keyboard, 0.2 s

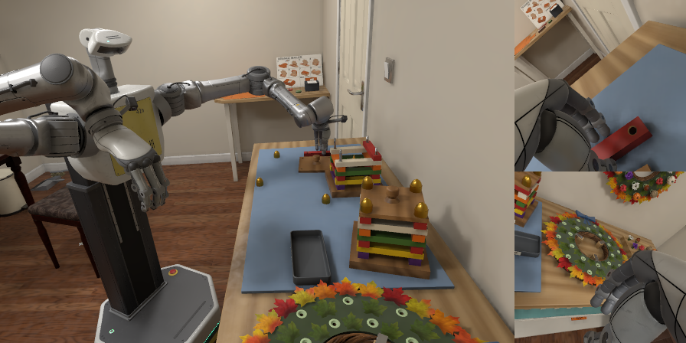R -236 298 567, 0 100 0, 79 0 -62, 30, tips 15 28 134, 25 73 135, 7 74 135, -11 74 132. L 240 524 1311, 0 100 0, -14 0 -99, 28, tips 15 -29 134, 25 -73 135, 7 -74 135, -12 -74 131. Base. Camera 558, -3 42 91, 100 8 0

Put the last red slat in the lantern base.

L> f5 x9 thumb 0 -1 0 index 0 2 0 middle 0 2 0 ring 0 2 0
